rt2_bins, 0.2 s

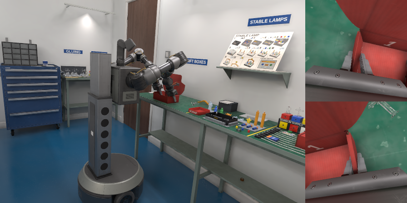R 569 -97 24, 51 0 -86, 1 -100 0, 9. L 558 106 42, 50 2 -87, 2 -100 -1, 23. Base. Camera -667 -1408 418, 58 78 -23, 81 -59 7

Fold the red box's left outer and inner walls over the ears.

0 128 128 128 128 128 128 235 130 133 126 127 124 127 234 128 128 128
